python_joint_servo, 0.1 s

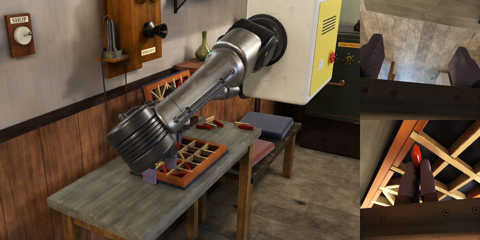R joints 40 23 -69 97 45 -92 108, 441 -73 55, 0 0 -100, -70 -71 0, 7. L joints 20 72 -58 140 51 -82 66, 260 300 139, 0 -1 -100, 1 -100 1, 94. Torso joints 346. Camera -315 1119 668, 49 -80 -35, -85 -53 -1
right.servo_j([0.700, 0.407, -1.202, 1.688, 0.789, -1.607, 1.894])
right.gripper.move(0.007)
left.servo_j([0.352, 1.251, -1.006, 2.447, 0.896, -1.427, 1.143])
left.gripper.move(0.094)
torso.move(0.346)

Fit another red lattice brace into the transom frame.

right.servo_j([0.693, 0.414, -1.200, 1.697, 0.782, -1.591, 1.893])
right.gripper.move(0.000)
